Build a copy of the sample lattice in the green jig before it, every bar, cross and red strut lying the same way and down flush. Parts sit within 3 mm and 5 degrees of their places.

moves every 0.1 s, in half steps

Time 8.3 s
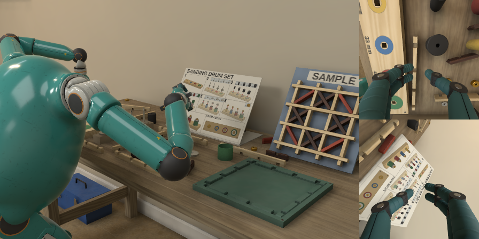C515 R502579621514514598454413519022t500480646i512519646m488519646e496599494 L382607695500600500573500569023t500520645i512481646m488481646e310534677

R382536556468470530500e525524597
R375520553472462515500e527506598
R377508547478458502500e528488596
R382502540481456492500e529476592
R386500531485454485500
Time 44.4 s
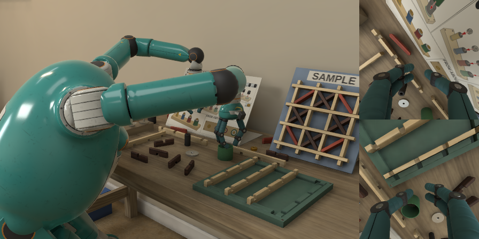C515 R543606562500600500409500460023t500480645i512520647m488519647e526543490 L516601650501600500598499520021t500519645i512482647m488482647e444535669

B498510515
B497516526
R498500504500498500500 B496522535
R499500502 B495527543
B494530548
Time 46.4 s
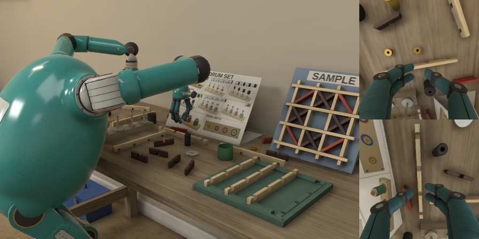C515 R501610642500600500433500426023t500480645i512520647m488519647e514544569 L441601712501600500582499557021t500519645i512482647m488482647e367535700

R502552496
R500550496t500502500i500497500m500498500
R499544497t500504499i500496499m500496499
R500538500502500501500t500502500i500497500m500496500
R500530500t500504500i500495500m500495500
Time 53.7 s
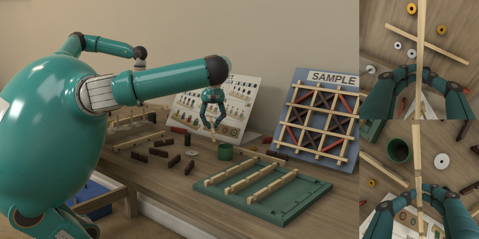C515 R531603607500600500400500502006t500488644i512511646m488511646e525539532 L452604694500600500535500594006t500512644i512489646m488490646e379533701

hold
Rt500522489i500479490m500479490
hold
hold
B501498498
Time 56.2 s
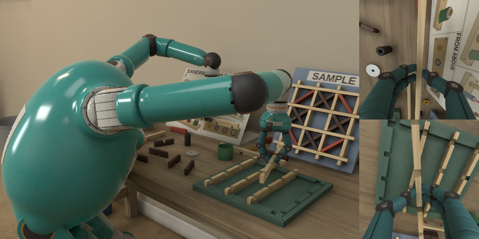C515 R570603520500600500409500541006t500488645i512510646m488510646e536539454 L532604631500600500569500573006t500512644i512489646m488490646e467533666

hold
hold
hold
R514502482500508500500
R530502463500518500500
R542504450501524503500
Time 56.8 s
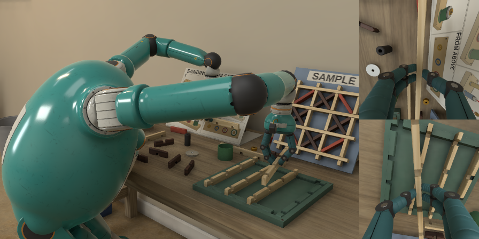C515 R574603516499600500412500547006t500488645i512510646m488510646e536540452 L532604631500600500569500573006t500512644i512489646m488490646e467533666

R549506444503528503500
R549514442503530503500
R546522445503528503500
R533534462501518503500e499514493
R517540479500510500500e501510498
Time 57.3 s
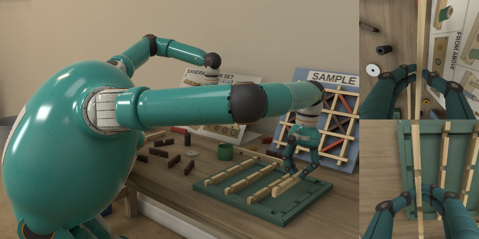C515 R586609502496600503426495567006t500488645i512510646m488510646e535544448 L532604630500600500569500573006t500512644i512489646m488490646e467533666

R507526492e501512498
Re499504497
R500502500
hold
hold
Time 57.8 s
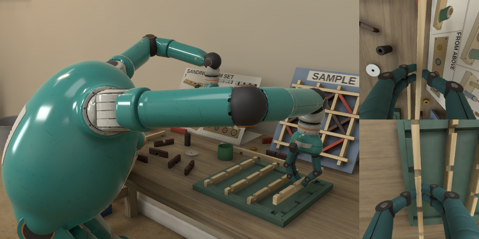C515 R587612501496600503427495568006t500488645i512510646m488510646e535545448 L532604631500600500569500573006t500512644i512489646m488490646e467533666

hold
R499498502
Li500520490m500520490
hold
R499500502
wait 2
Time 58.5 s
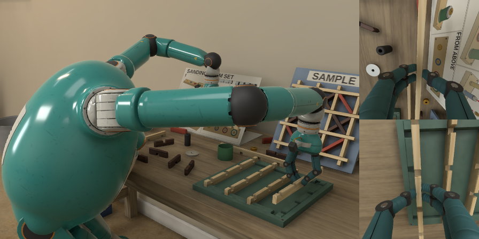C515 R587612501496600503427495568006t500488645i512510646m488510646e535545448 L532604631500600500569500573006t500512644i512489646m488490646e467533666

R498518499503500497500
R498536499506500496500
R499536497505500498500
R498524499
R498512499
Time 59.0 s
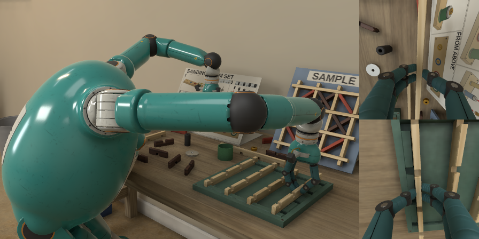C515 R587619501498600506427495568006t500488645i512510646m488510646e535548446 L532604631500600500569500573006t500512644i512489646m488490646e467533666

R497506497
R498508499497500501500
R502510501497500503500
hold
hold
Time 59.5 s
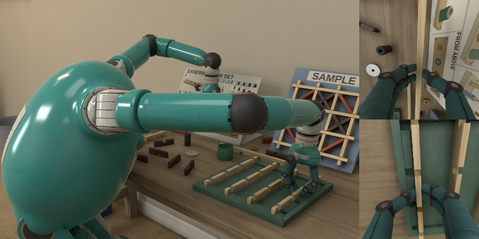C515 R587620501497600505427495568006t500488645i512510646m488510646e535549447 L532604631500600500569500573006t500512644i512489646m488490646e467533666

R500504500
hold
Rt500517492i500485493m500484492
Rt500506498i500495498m500494498
R502502501t500499500i500501500m500501500
R503502499t500498500i500502500m500502500
Rt500496500i500503500m500503500 L502500494
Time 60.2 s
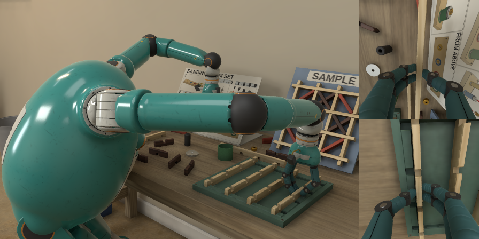C515 R587620501497600504427495568010t500486645i512513647m488513647e536549447 L532604630500600500569500573006t500512644i512489646m488490646e467533666

Rt500495500i500503499m500503499 L513500469
R500498500m500503499 L525500439
R500484500t500496501i500502500m500502500 L533500414
R503472497i500502500m500502500 L538502401e575494453
R513478488496498498500t500499500 L538502397e580492442
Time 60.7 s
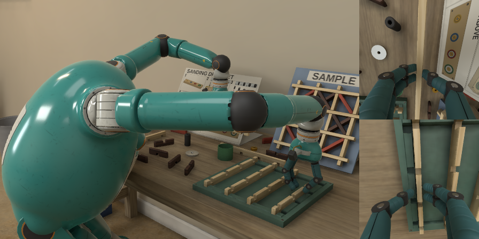C515 R587617501497600504427495568018t500481645i512516646m488516646e535548447 L540604610500600500569500573006t500512644i512489646m488490646e481533658

R522494479493498495500i500502500m500502500 L538502397497500501500e574496440
R516506483495500496500 L541502396
R507510494 L541500396497502501500
Rt500500501 L538500397
R500502500i500501501m500501501 L540502397
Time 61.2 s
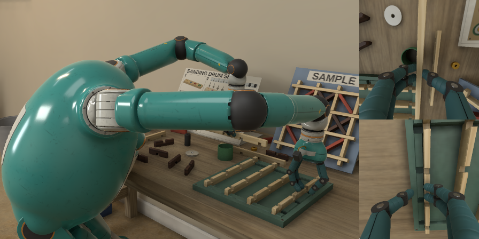C515 R590617498499600502426499568019t500481645i512517646m488517646e536548448 L550604581498600499569502572006t500512644i512489646m488490646e501533639

R500480500 L540502397497500501500
R495456496500502500500 L540502397t500478489
R470452479500510500500e479468466 L540500397e541506404
R439466460500518500500e461468437 L538500397498500499500
R424480447498522499500e450472426 L539502395
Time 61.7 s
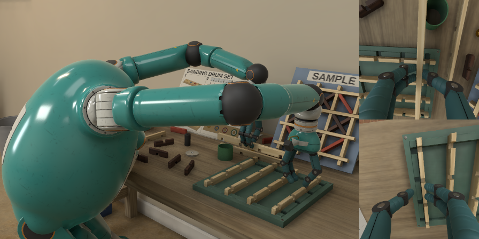C515 R581608492500600501433499574020t500481646i512518647m488518647e531542440 L562605553497600498569504572006t500513644i512489646m488490646e514536613

R421490444497522501500 L539504395497500501500
R421496446499522502500 L539510399
R421494446499522502500 L538516403
R419496445497522501500 L528534421
R421496446499522502500 L518542445
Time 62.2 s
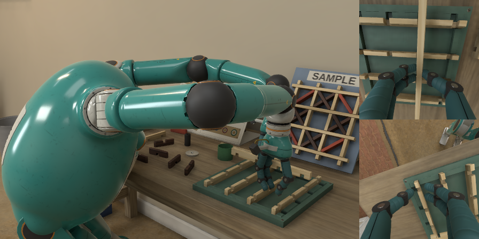C515 R560606476500600499450501587020t500481646i512518647m488518647e514538421 L571610528496600497569505572006t500513644i512489646m488490646e517546581

R432498455499520502500 L511530474
R447498465499514502500
R471498482499508502500
R492500494
hold
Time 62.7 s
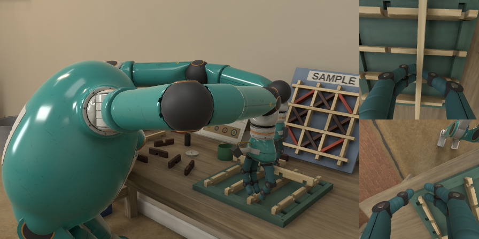C515 R550606470500600499459501591020t500481646i512518647m488518647e504537413 L572613526496600497569505572006t500513644i512489646m488490646e516549576

hold
L500506500500502500500
L501514503
L501518503498500499500
L500518500
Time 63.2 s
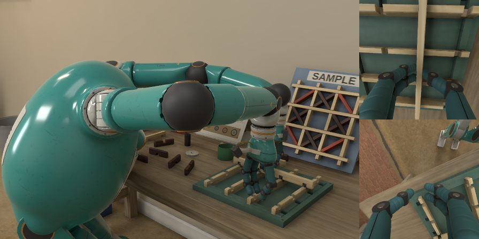C515 R550606470499600499458501591020t500481646i512518647m488518647e504537413 L572616526497600496570505572006t500513644i512489646m488490646e516550576

L500518500
L500520500
L500522500
L500522500
L500514500
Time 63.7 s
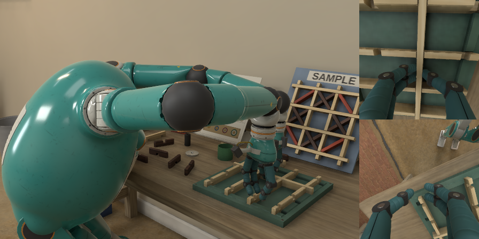C515 R550606470499600499458501591020t500481646i512518647m488518647e504537413 L572621526497600496570505572006t500513644i512489646m488490646e517553576

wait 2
Lt500488495i500511495m500511495
L500500500t500499500i500501500m500501500
Lt500501500i500499500m500499500
L500500500t500502500i500497500m500497500
Lt500503500i500496500m500496500
L500494500
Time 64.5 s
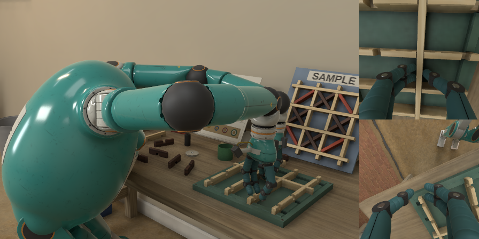C515 R550606470499600499458501591020t500481646i512518647m488518647e504537413 L572621526497600496570505572013t500516645i512486646m488486647e517554576

L500466500t500502500i500498500m500498500
R498500504t500498500i500501500m500501500 L497440507502498501500i500498500m500497500
R490500530 L485436537502490501500t500501500i500498500
R479500561e530494521 L474448569500478500500t500501500i500498500
R471498586 L467462590500472500500
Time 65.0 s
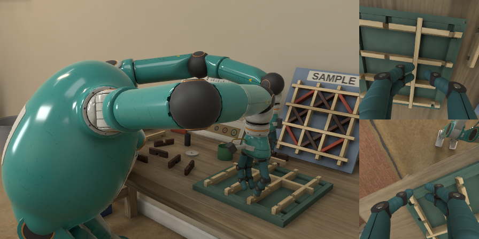C515 R547606478500600499459501591023t500479646i512519647m488519647e507536415 L568607536498600496561504579018t500518645i512483646m488483647e517543589

R469498597 L464474600502468501500t500501500i500499500m500499500
R465500602 L462482599502466501500
R465500602503500499500 L462486599502466501500
R465500602e561494573 L464486600504468502500e464470593
R467500603 L463486601504468502500e460468587
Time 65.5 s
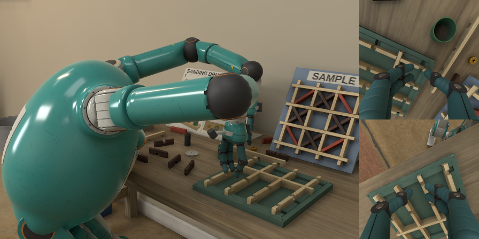C515 R537606507500600500458500591023t500479646i512519647m488519647e524536432 L557602564499600498534502594019t500519645i512482646m488482647e511533619

R465500602 L462486599502466501500
R465500602500500500500 L462486599502466501500
R467498603e545494602 L464486600502468501500
R465500602e536492603 L464488600502468501500
R465500602e527494608 L462486599502466501500
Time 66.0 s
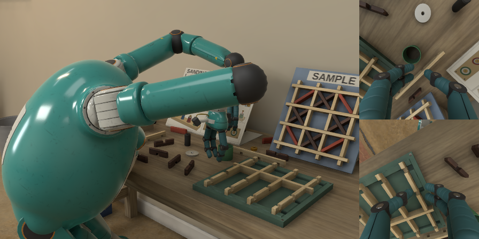C515 R527606535500600499458500591023t500479646i512519647m488519647e537535459 L547599591500600499503501600019t500519645i512482646m488482647e496527642

R465500602503500499500 L462486599502466501500
R465498602 L464486600503468499500
R465500600 L464488600503468499500
R465500600 L462486597502468501500
R465500600e487500605 L463486595502468501500
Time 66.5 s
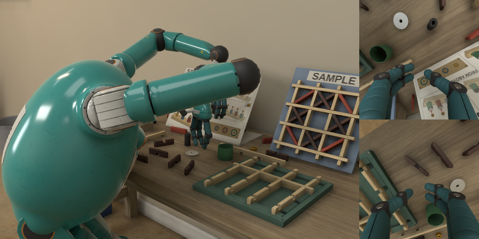C515 R517606563500600500459500591023t500479646i512519647m488519647e539536489 L536595618501600500471500596019t500519645i512482646m488482647e476527659

R470500589e484498593 L467488586500472500500
R476500570e484502571 L474492569500478500500
R486500540e490502539 L486496540501486503500
hold
L501498498
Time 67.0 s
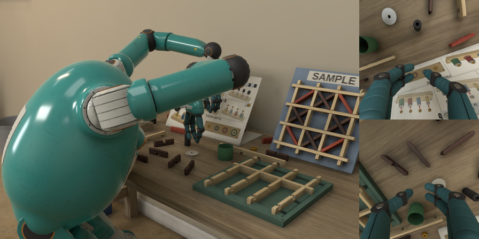C515 R512606575500600500459500591023t500479646i512519647m488519647e536536505 L532594631500600500458500591020t500519645i512482646m488482647e465528665

hold
B499501501
B495504509
B487509523
B477515539
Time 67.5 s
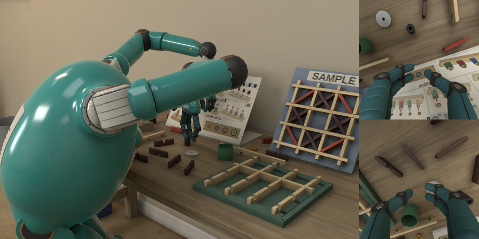C515 R507606581499600501454499589023t500479646i512519647m488519647e534536509 L524594637499600501454499589020t500519645i512482646m488482647e458528667

B469520553
B463523562
B460524567
B461524567
B464522563
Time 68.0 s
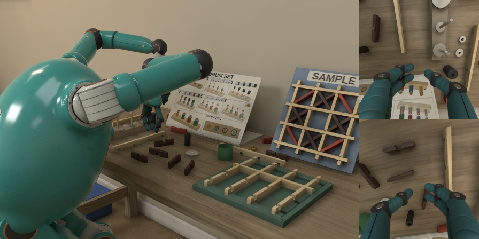C515 R469606605500600500434500575023t500479646i512519647m488519647e514536541 L471593664500600500434500575020t500519645i512482646m488482647e404528677

B468520554
B476515542
B485510527
R506500500500500500500 B494504511
R506502500
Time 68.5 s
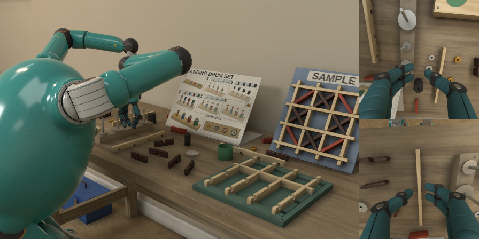C515 R449606613500600500426500567023t500479646i512519647m488519647e498536558 L445593672500600500426500567020t500519645i512482646m488482647e371528677

hold
hold
hold
hold
hold
hold
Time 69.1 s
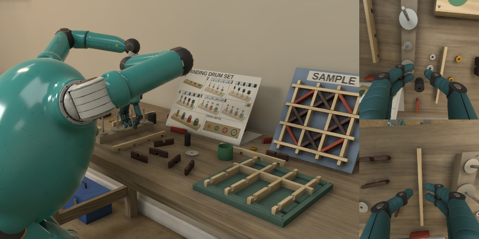C515 R450606613500600500426500568023t500479646i512519647m488519647e499536558 L446593672500600500426499567020t500519645i512482646m488482647e372528677

R510522513
R519544527
R522554531
R522552531t500501500i500499500m500499500
R522546526t500505498i500496499m500497499
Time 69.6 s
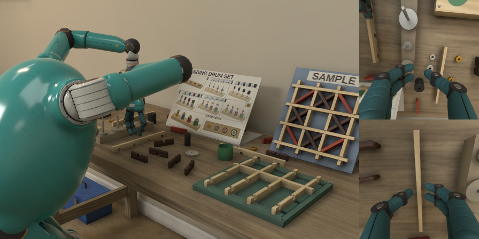C515 R455616620500600500426500568023t500479646i512519647m488519647e498544560 L446593672500600500426499567020t500519645i512482646m488482647e372528677

R518538518t500504500i500496500m500496500
R513528512t500505500i500495500m500495500
R506520507t500504500i500495500m500496500
R501510503t500505500i500495500m500495500
Rt500505500i500495500m500495500
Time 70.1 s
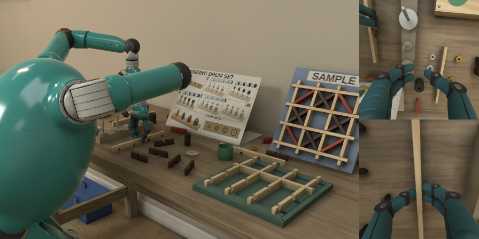C515 R458623623500600500426500568011t500486645i512513647m488513646e498549562 L446593672500600500426499567020t500519645i512482646m488482647e372528677

Rt500499500i500499500m500495500
Rt500505498i500496499m500497499
Rt500515493i500489495m500490495
Rt500525487i500482492m500484492
Rt500526486i500480490m500481491
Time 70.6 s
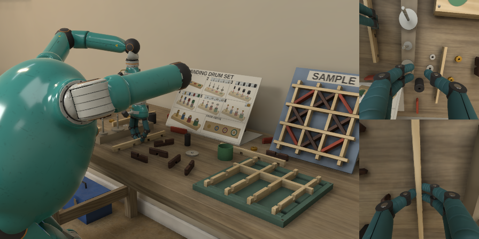C515 R457623623500600500426500568007t500488645i512511647m488511646e498549562 L446593672500600500426499567020t500519645i512482646m488482647e372528677

Ri500480490m500481491
hold
hold
R500470500e498478499 L492512519t500502501i500498500m500498500
R501440498500502500500e501460492 L482524538
R503424486500504500500e508450481 L473534556t500502500m500499500
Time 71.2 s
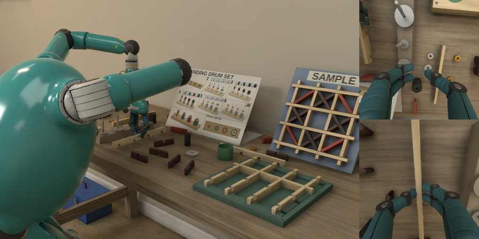C515 R458617622500600500427500568006t500488645i512511646m488511646e498544561 L445596676500600500426499567022t500520646i512481647m488481647e370529677

R510422470500510500500 L469542565
R515442452500522500500 L468546569
R518466440498532499500 L470542568
R520486435497534501500 L474536558
R521494433499534502500 L480528544
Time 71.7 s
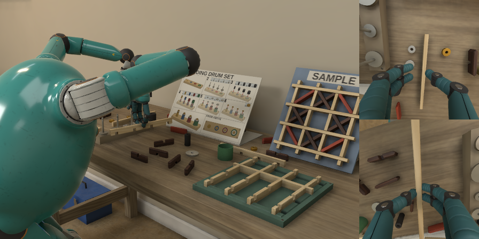C515 R462604609500600500443500582006t500488645i512511646m488511646e505535549 L436607693500600500426500567023t500521645i512480647m488481647e365534678

R520496435500534500500e527480444 L488516523
R516496444498530499500
R509498467498518499500 L500500500
hold
hold
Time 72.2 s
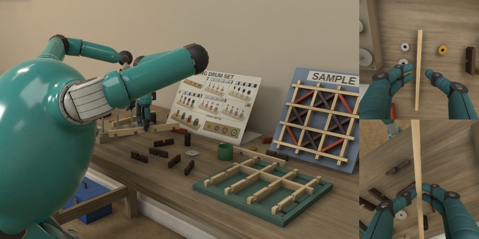C515 R465603597500600500462500592006t500488645i512511646m488511646e510532539 L435609696500600500426499567023t500521645i512480647m488481647e364535678

L500500500
hold
hold
L500500500498500499500
L503500499
hold
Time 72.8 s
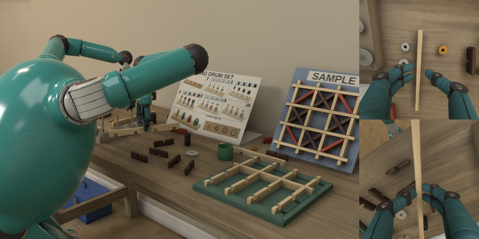C515 R465603598500600500461501592006t500488645i512511646m488511646e510532539 L435609696500600500426500567023t500521645i512480647m488481647e364535678

hold
hold
L512518513
L524534527
L527542530502500501500
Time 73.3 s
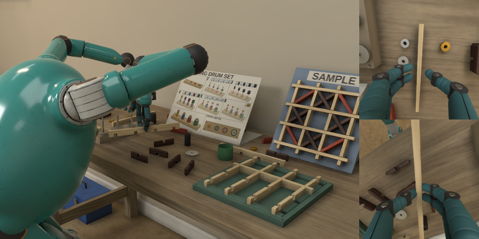C515 R465603598501600500461501592006t500488645i512511646m488511646e510532539 L438613699500600499426500567023t500521645i512480647m488481647e368536679

L527540528t500497500i500503500m500503500e542510504
L524538527t500495499i500504499m500505499e538510503
L521534524t500498500i500503500m500504500
L512530513t500496500i500505500m500505500
L506520507m500505500
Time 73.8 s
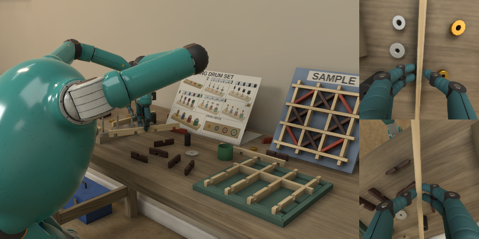C515 R465603598500600500461501592006t500488645i512511646m488511646e510532539 L444623706500600500426500567016t500517645i512484646m488485647e378540680

Lt500496500i500504500m500505500
L500502500t500496500i500505500m500505500
Lt500501500i500505500m500500499
Lt500501500i500502500m500500499
Lt500490496i500506497m500508497
Lt500479491i500513494m500516494
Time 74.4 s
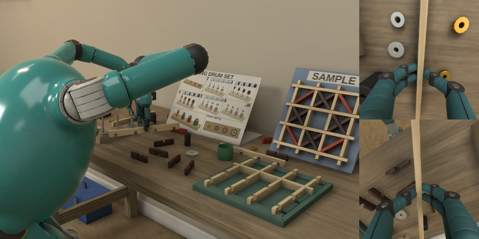C515 R465603598500600500461501592006t500488645i512511646m488511646e510532539 L444624706500600501426500567009t500515645i512489647m488489646e378540680

Lt500474486i500518491m500521491
Li500518491
Lt500476487i500519491m500521490
hold
R505500498500502500500 L500494500
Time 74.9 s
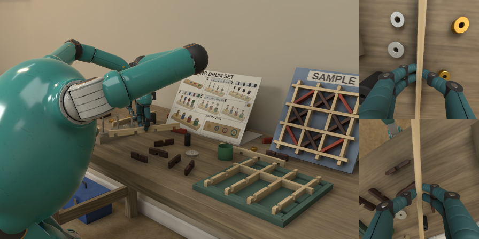C515 R465603598500600500461501592006t500488645i512511646m488511646e510532539 L444624706500600501426500567006t500512644i512489646m488490646e378540680

R526500489500510500500 L500468500
R550500477500520500500t500523487i500479490m500480490 L501438498
R571500469500528500500 L503414493
R581500466500534500500 L507402483
R585500466500536500500 L515402469
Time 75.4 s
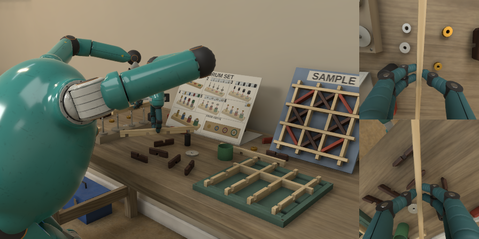C515 R480603592500600500481500598006t500488645i512511646m488511646e515533527 L444606704500600501426500567006t500512644i512489646m488490646e375535679

R585500466500536500500 L522412453500502500500e502466490
R584500463500534500500 L528434436500512500500e508470490
R584500463500534500500 L532456427499524502500e518478492
R585500466500536500500 L536478422497532501500
R583500467500534500500 L537490420498536499500
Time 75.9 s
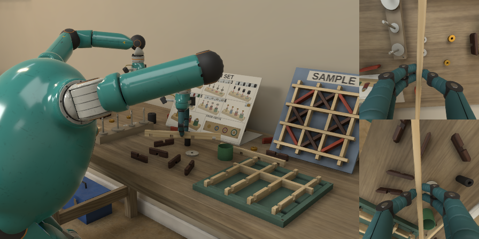C515 R504603582499600500515500599006t500488645i512511646m488511646e519534510 L452590687500600500438500578006t500512644i512489646m488490646e378528677

R575500470501530498500e501500461 L539496421500538500500
R560500475501524498500e499496471 L541498422500538500500
R534498486500514500500 L543500420498536499500
R510498496 L544500423498536499500
R500500500 L548502425499538502500e559490483
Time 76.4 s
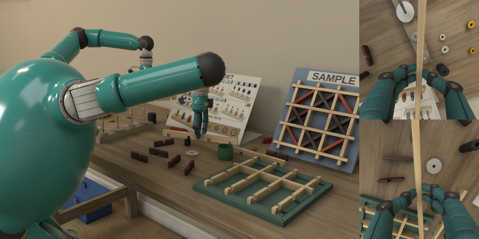C515 R517603577499600500533500594006t500488645i512511646m488511646e519534503 L464590665501600500469500595006t500512644i512489646m488490646e389527675

R500500500499500497500 L552500426500536500500
L553500429500536500500
R498500499500500500500 L554500431498536499500
L558500433498536499500
L561500434500538500500t500478488m500522489
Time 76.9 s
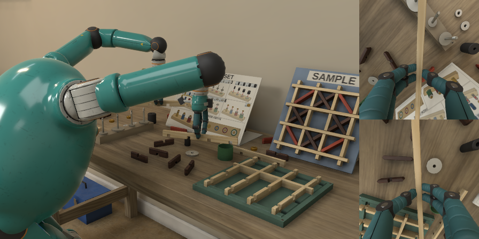C515 R517603577500600500533500594006t500488645i512511646m488511646e519534503 L479590645500600500504500600006t500512644i512489646m488490646e408526668

L561504434500538500500
L561510436500536500500e567508458
L560524438501530498500e566512456
L557538441499522497500e558520459
L541554458498512499500
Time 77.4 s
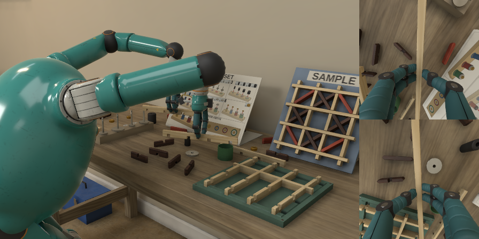C515 R517603577500600500533500594006t500488645i512511646m488511646e519534503 L495595628500600500534500594006t500512644i512489646m488490646e426529657

L522560477
L510538491
R499500502
hold
hold
hold
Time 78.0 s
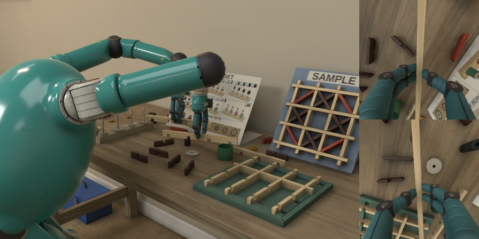C515 R517603577500600500533500594006t500488645i512511646m488511646e519534503 L499603625500600499535500594006t500512644i512489646m488490646e431534655

hold
hold
R501500498
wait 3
B501498497
B503493487
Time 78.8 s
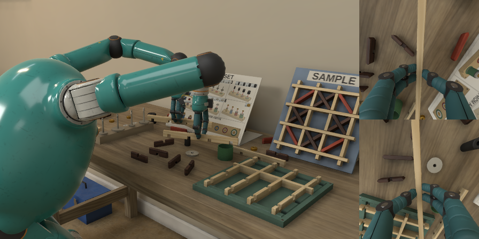C515 R517603576500600500533500594006t500488645i512511646m488511646e519534503 L499603624500600499536501593006t500512644i512489646m488490646e431534654

B506486473
L502502496502500501500 B508479460
B510474450
L502500496 B512470442
R500500500 L501498498 B512467437
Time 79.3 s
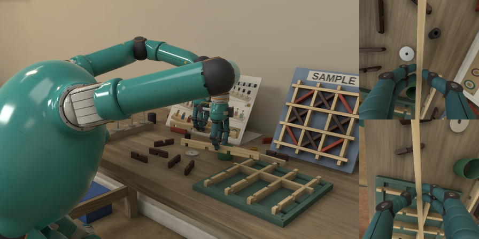C515 R533603544500600500550500587006t500488645i512511646m488511646e522534475 L524603594500600500552500586006t500512644i512489646m488490646e459534639

B512467436
B512468438
B511470443
B510475452
Rt500523489 B508481462
